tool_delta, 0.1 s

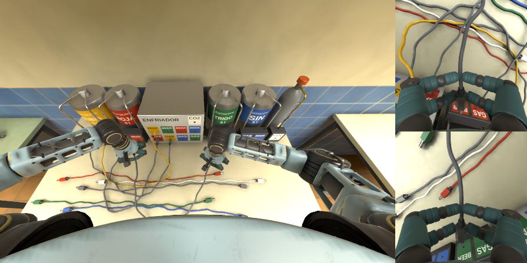R 76 617 236, 1 100 3, -82 -1 57, 0, tips 19 -7 108, 19 9 108, -19 15 108, -19 -15 108. L -294 586 250, -1 100 3, -93 0 -38, 2, tips 19 8 109, 19 -10 109, -19 -15 108, -19 15 108. Base. Head 0 56. Camera 717, 0 83 56, 100 0 0

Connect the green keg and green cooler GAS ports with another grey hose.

R486512492499500475500t500505496i500491494m500491495r500509495 L515424488500500514498t500493495i500510494m500509495r500491495 B500500500
